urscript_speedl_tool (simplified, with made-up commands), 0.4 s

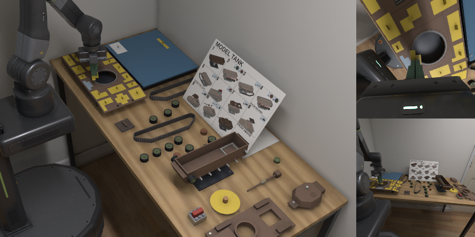R -291 1193 1558, 0 100 0, 97 0 22, 1. Base. Camera 2102, 4 68 73, 100 -5 0

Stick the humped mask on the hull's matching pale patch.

speedl(in_tool([-0.036, -0.069, 0.030, 0.00, 0.00, -0.72]), a=5)
rq_move(255)
set_base([0.000, 0.000, 0.000])
